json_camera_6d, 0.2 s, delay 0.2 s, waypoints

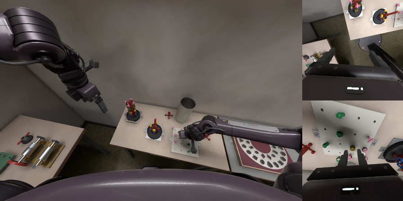R 224 243 697, -2 40 92, -100 6 -4, 29. L -246 17 437, 0 62 78, 87 38 -30, 110. Base. Camera 757, 0 -62 -78
{"right": {"position": [0.224, 0.243, 0.697], "rotation": [0.067, 0.916, -0.395, -0.998, 0.055, -0.042], "gripper": 0.029}, "left": {"position": [-0.246, 0.017, 0.437], "rotation": [0.485, -0.683, 0.547, 0.875, 0.381, -0.300], "gripper": 0.110}, "base": [0.000, 0.000, 0.000]}

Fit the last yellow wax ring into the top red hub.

{"right": {"position": [0.224, 0.246, 0.700], "rotation": [0.037, 0.916, -0.399, -0.999, 0.048, 0.018], "gripper": 0.029}, "left": {"position": [-0.246, 0.017, 0.437], "rotation": [0.485, -0.683, 0.546, 0.875, 0.380, -0.301], "gripper": 0.110}, "base": [0.000, 0.000, 0.000]}
